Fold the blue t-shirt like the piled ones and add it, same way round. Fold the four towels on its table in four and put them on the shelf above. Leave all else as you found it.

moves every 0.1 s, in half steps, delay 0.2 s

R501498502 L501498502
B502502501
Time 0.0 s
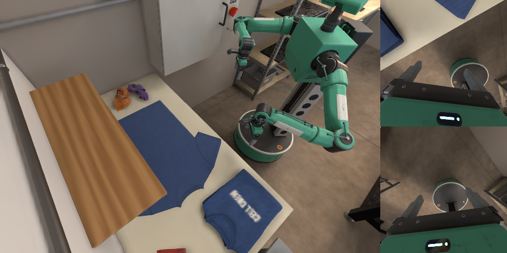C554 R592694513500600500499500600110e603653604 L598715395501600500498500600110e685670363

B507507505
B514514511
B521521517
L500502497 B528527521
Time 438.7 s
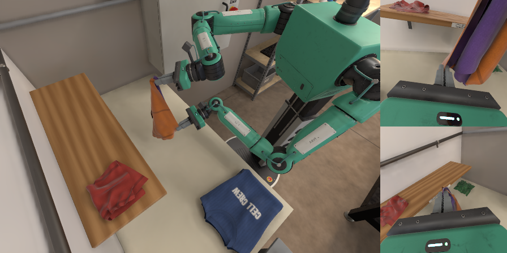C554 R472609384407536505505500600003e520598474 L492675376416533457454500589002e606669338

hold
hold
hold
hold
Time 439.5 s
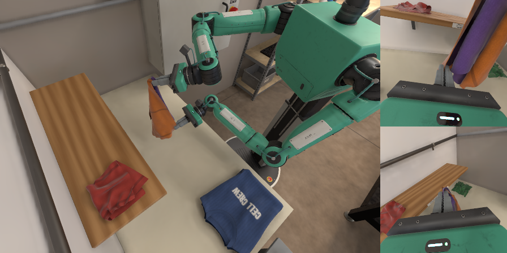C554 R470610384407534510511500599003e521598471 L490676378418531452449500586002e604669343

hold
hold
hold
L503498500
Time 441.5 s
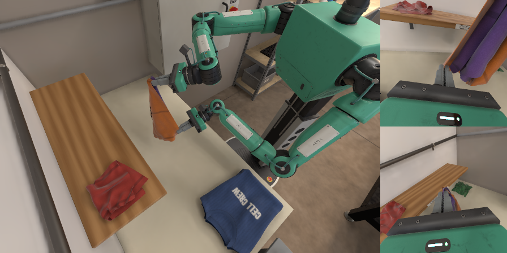C554 R470610384407534510511500599003e521598472 L494672369416537462458500591002e610668329

L513488473502508496500
L509492486
L505496496500502500500
hold
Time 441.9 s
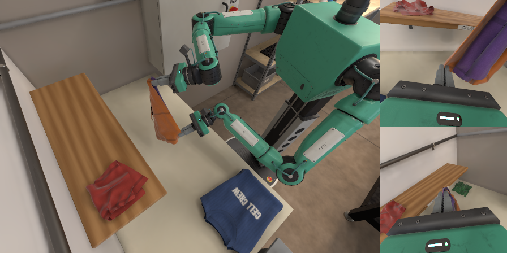C554 R470610384407534510511500599003e521598472 L497670363414540468465500593002e613667322

hold
hold
hold
hold
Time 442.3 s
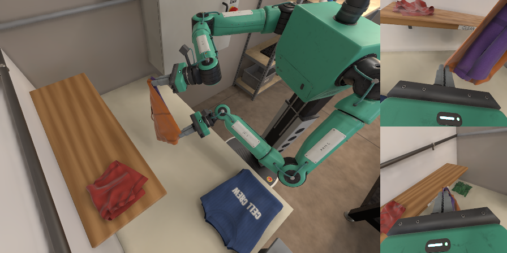C554 R470610384407534510511500599003e521598471 L497670363414540468465500594002e613667322

hold
hold
hold
hold
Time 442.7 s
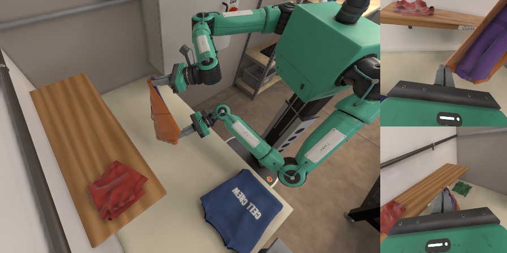C554 R470610384407534510511500599003e521598471 L497670363414540468465500594002e613667322

hold
hold
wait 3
R510502507501490492500 L525500521500500497490
R521506515503480483500 L548500542501500494500e505510514
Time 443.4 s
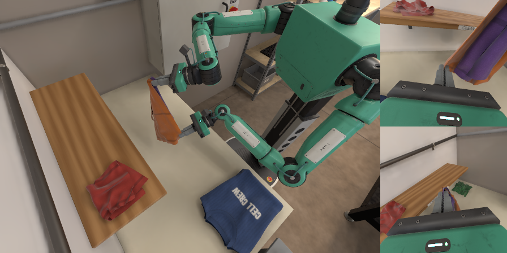C554 R470610384407534510511500599003e521598472 L497670363414540468465500594002e613667322

R524508520502476482500 L553500553503498493500e504512519
R522512521502476482500 L549498554503498493500e502514526
R520516518503476480500 L544500554501500494500e502516530
R521520515503476480500 L543502553501500494500e502514530
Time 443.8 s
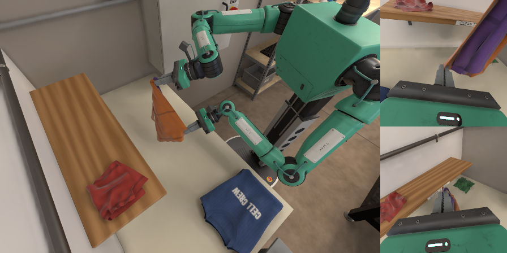C554 R473612386410543499499498600003e520598479 L504670370416543468465500594002e615669324

R522520514502476479500 L541502554503500493500e499514533
R523522515502476479500 L540502552503500493500e499514536
R522524516503476480500 L540504555501498494500e498514538
R522524516504476482500 L538506556503498493500
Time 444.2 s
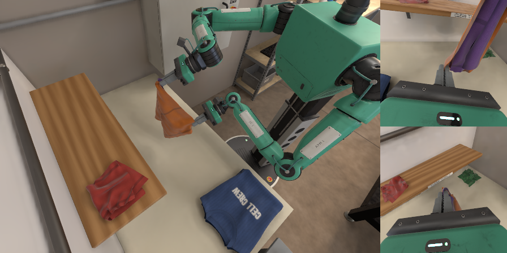C554 R477617390420558483479498598003e521600492 L514671383418548469465500594002e616673333

R522528516505478484500 L531510559504496492500
R520530518507478485500 L527516562504492492500
R517532520507480485500 L524522564503492490500
R517534520505480486500 L520526565503492490500e491506563
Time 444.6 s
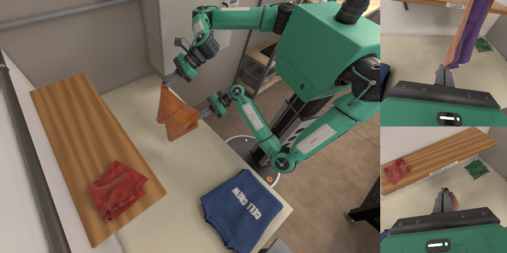C554 R481623394432568473462499593003e522602501 L521673395422553468462500593002e615676344

R518538519506480488500 L518530563506492491500e492504560
R518540519508480487500 L519532560506492491500
R517546517509480486500 L520538555506492491500
R519550516508480484500e508510521 L522542551505492489500
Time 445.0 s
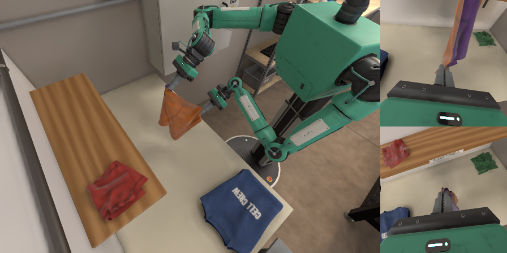C554 R484631398443576467449499586003e524604508 L525679409428559465456500590002e614678358

R519560513508484487500e507512517 L525548541505492489500
R521564509507492490500 L527552530506490491500
R524568502507496490500 L526556523507490490500e512504523
R524566495507498490500 L524554520507492490500e495496506
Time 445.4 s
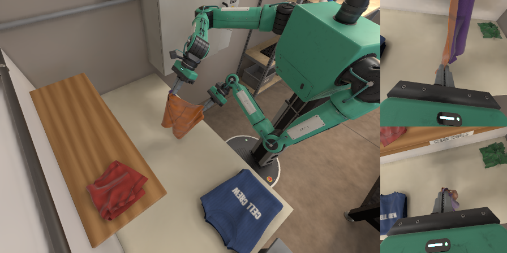C554 R488643402456583465438500579003e526607512 L529689419435566463451501587002e617679368

R523570494507500493500 L521558515506492491500e489494498
R524570492507500493500 L519560513506492491500e486494498
R526568491507500493500 L518558514506492491500e487494499
R527564490507500493500 L518556514507492493500e488494501
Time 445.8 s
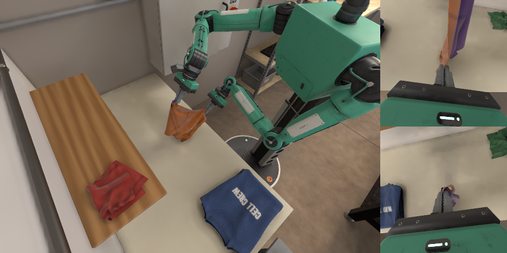C554 R492658401462587470437500578003e527613509 L533702423442572461445500583002e616679369

R529564489506500491500 L521558512513494493500e512506503
R530562491506500491500 L523558508518496494500
R535560487509500491500 L527558500525498497500
R537558483509500491500 L533558494530500501500
